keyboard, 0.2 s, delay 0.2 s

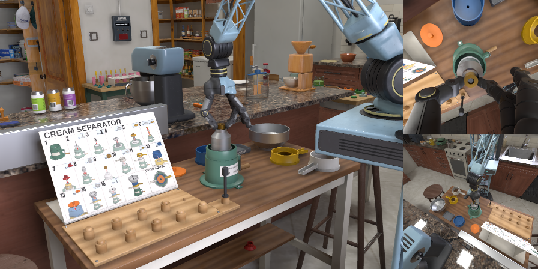R 63 357 1364, 4 100 3, 99 -4 14, 24, tips 0 -25 174, 30 95 177, 0 22 177, -30 95 176. Base. Camera 573, -1 28 96, 100 3 0

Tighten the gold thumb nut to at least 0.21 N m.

> z2 thumb 0 -5 1 middle 0 8 3
